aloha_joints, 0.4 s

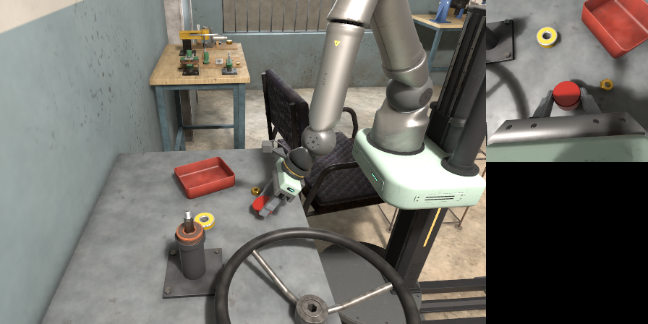R joints -24 32 11 132 -112 26 -35, 461 190 33, 52 -6 -85, -9 -100 1, 50. Torso joints 485. Base. Camera 566 852 589, -6 -84 -54, -100 8 0
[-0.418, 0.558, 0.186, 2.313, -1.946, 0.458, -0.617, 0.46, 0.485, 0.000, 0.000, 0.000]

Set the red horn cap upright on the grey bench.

[-0.451, 0.660, 0.248, 2.409, -2.262, 0.890, -0.229, 0.36, 0.485, 0.000, 0.000, 0.000]
